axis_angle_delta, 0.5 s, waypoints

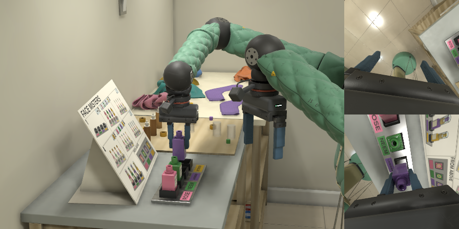R 649 153 112, 0 0 -100, 100 -2 0, 36. L 395 517 236, 0 0 -100, 57 -82 0, 110. Camera 371 1767 642, 18 -95 -26, -98 -18 -1

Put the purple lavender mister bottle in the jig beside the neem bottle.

right position: 0.1 -0.1 -1.6; rotation: -0.17 0.33 -0.93 0.1; gripper: 0.1
left position: 0.0 0.0 0.0
